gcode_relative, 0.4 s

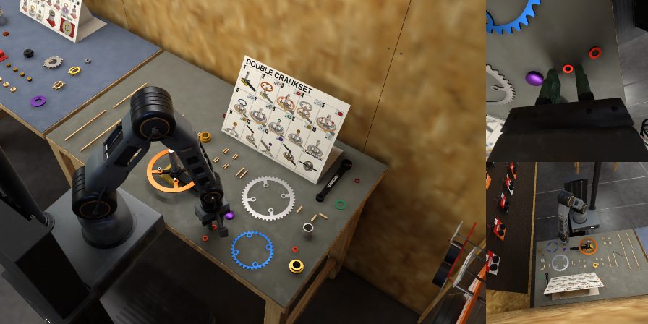R 287 -206 31, 0 0 -100, -93 38 0, 28. Base. Camera -281 -723 1273, 51 36 -78, 58 -82 0

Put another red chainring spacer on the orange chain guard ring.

G91 G1 X-1.1 Y-0.8 Z-2.0 A0.0 B0.0 C0.3 S27.7
